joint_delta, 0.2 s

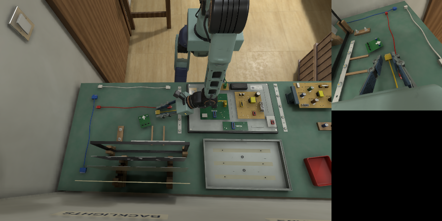R joints 6 52 4 123 -93 55 -8, 411 -236 24, 4 -79 -61, -100 -7 2, 33. Torso joints 347. Base. Camera 732 -149 880, -36 -7 -93, -4 100 -5

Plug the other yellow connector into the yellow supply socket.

R500503499499497499503500 B500500500
